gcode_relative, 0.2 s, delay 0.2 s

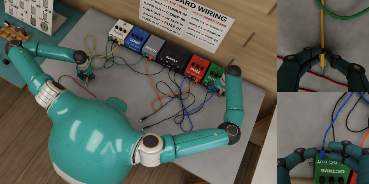R 544 -404 933, 0 -1 -100, -13 99 -1, 19, tips 0 -19 129, 12 17 130, -12 18 130. L 291 300 836, 0 1 -100, 28 -96 -1, 6, tips 0 12 145, 12 -10 146, -12 -12 146. Base. Camera -135 -241 2087, 37 17 -91, 49 -87 4

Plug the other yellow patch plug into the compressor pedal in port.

T1 G91 G1 X0.0 Y0.0 Z0.0 A0.0 B0.0 C0.0 S18.9
T2 G91 G1 X0.0 Y-0.6 Z23.3 A0.0 B0.1 C0.2 S0.0
